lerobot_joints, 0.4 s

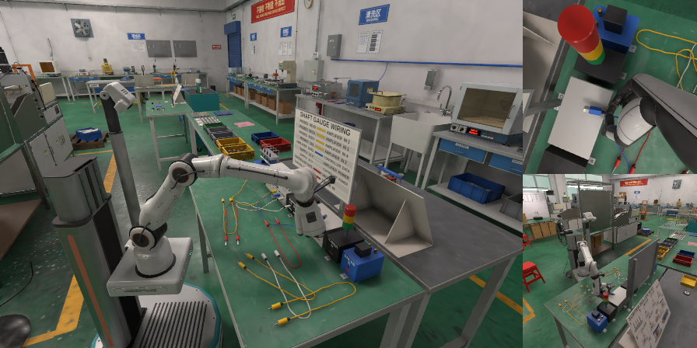R joints 11 28 69 -9 85 46, 747 -9 903, 13 75 -65, 23 -66 -72, 0, tips 25 56 155, 27 73 157, 9 64 89, -14 61 79, -31 59 72. Torso joints 295. Base. Camera 493 -905 1554, 4 91 -42, 100 -4 0
{"j1.pos": 10.9, "j2.pos": 28.1, "j3.pos": 69.4, "j4.pos": -9.2, "j5.pos": 84.7, "j6.pos": 46.2, "grip.pos": 0, "thumb_x.pos": 25.1, "thumb_y.pos": 56.2, "thumb_z.pos": 154.7, "index_x.pos": 27.0, "index_y.pos": 72.8, "index_z.pos": 156.7, "middle_x.pos": 9.4, "middle_y.pos": 63.9, "middle_z.pos": 88.6, "ring_x.pos": -14.4, "ring_y.pos": 61.2, "ring_z.pos": 79.2, "little_x.pos": -31.2, "little_y.pos": 59.1, "little_z.pos": 72.3, "t1.pos": 295.2, "forward.pos": 0.0, "left.pos": 0.0, "turn_left.pos": 0.0}

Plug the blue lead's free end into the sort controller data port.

{"j1.pos": 9.1, "j2.pos": 23.1, "j3.pos": 73.9, "j4.pos": -14.9, "j5.pos": 80.1, "j6.pos": 56.7, "grip.pos": 0, "thumb_x.pos": 25.4, "thumb_y.pos": 62.5, "thumb_z.pos": 151.8, "index_x.pos": 27.9, "index_y.pos": 66.0, "index_z.pos": 152.9, "middle_x.pos": 9.3, "middle_y.pos": 63.6, "middle_z.pos": 89.1, "ring_x.pos": -14.6, "ring_y.pos": 61.6, "ring_z.pos": 78.6, "little_x.pos": -30.5, "little_y.pos": 58.9, "little_z.pos": 72.8, "t1.pos": 295.3, "forward.pos": -0.1, "left.pos": 0.2, "turn_left.pos": 0.0}
